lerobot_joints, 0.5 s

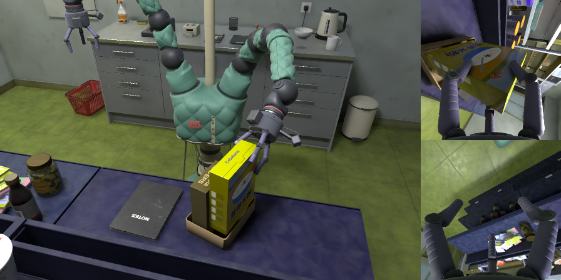R joints 17 -7 9 81 -19 91 -19, 375 -436 322, 0 0 -100, 0 100 0, 102. L joints 9 36 14 52 35 30 -126, 843 261 204, 79 -35 -50, 60 29 74, 77. Torso joints 265. Camera 1507 288 743, -80 -15 -57, -18 98 -1
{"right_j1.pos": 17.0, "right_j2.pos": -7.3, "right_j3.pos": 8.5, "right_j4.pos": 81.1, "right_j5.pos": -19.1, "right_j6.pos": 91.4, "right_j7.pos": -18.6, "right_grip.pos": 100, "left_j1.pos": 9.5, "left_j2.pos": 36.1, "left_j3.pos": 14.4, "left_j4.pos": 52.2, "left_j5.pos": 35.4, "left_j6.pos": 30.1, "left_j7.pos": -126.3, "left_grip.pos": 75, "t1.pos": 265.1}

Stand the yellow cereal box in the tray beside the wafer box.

{"right_j1.pos": 17.1, "right_j2.pos": -7.3, "right_j3.pos": 8.5, "right_j4.pos": 81.1, "right_j5.pos": -19.1, "right_j6.pos": 91.4, "right_j7.pos": -18.6, "right_grip.pos": 100, "left_j1.pos": 10.0, "left_j2.pos": 35.9, "left_j3.pos": 16.1, "left_j4.pos": 52.4, "left_j5.pos": 38.8, "left_j6.pos": 28.9, "left_j7.pos": -129.9, "left_grip.pos": 71, "t1.pos": 265.2}
